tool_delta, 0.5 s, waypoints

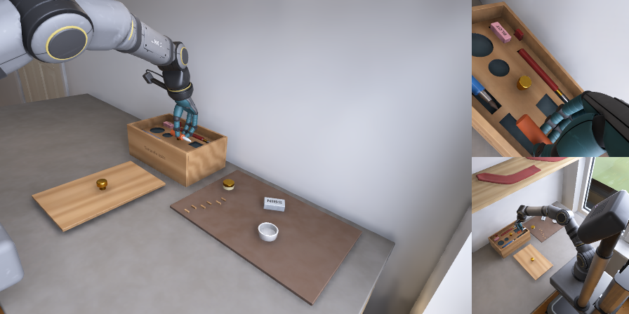R -124 332 756, -20 95 -24, 59 31 75, 12, tips 13 28 104, 18 52 105, 3 52 105. Base. Camera 472, 4 46 89, 100 -9 0

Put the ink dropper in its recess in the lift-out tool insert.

R512508503500500500488t501511497i500495498m500496499 B500500500
